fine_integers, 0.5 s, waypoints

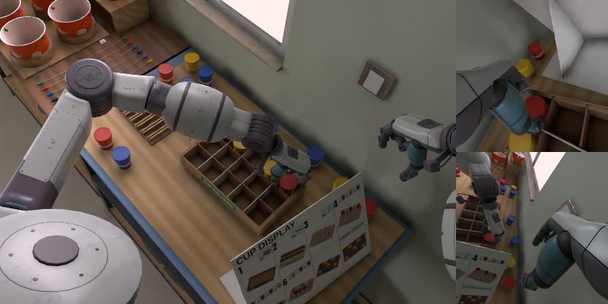R 747 -408 383, 0 1 -100, 67 74 0, 48, tips 22 11 153, 22 104 155, 8 55 93. L 744 -190 83, 0 0 -100, -47 88 0, 35, tips 21 -20 153, 22 -95 155, 9 -55 82. Camera 112 -285 1169, 49 24 -84, 48 -88 2
74671,-40793,38326,-11299,-29259,-70,4844,2180,1064,15344,2185,10435,15461,847,5461,9250,74375,-18957,8337,-7630,30447,36,3473,2137,-1963,15305,2162,-9457,15498,880,-5496,8174

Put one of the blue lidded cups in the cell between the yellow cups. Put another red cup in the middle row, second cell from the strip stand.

78186,-42758,26670,-12081,-29080,-39,4828,2181,1095,15345,2187,10456,15462,846,5459,9238,80380,-20360,11760,-4173,31068,22,4790,2152,-1128,15308,2164,-10506,15498,880,-5391,9161
